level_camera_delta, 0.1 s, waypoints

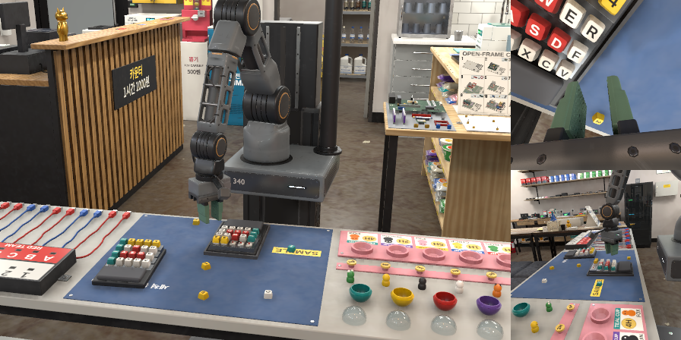R -113 587 1400, 0 100 -1, -82 0 -57, 26. Base. Camera 651, 0 31 95, 100 0 0

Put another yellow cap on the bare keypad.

R462510583500575500500 B500500500
